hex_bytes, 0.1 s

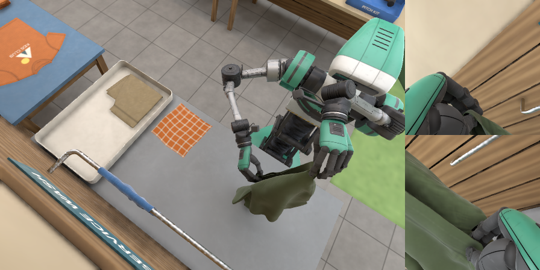R 290 897 222, 74 34 -57, -61 0 -79, 0, tips 15 49 120, 19 60 126, 3 57 125, -13 52 122, -28 54 109. L 327 572 159, -13 74 -65, 23 66 71, 0, tips 13 -48 121, 22 -54 125, 2 -55 125, -12 -48 122, -27 -50 109. Base. Camera 1234, 5 91 41, 100 -6 0

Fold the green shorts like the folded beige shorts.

800800800800800800FFF800800800800800800800800800800800800800800800800800800800800800FFF800800800800800800800800800800800800800800800800800800
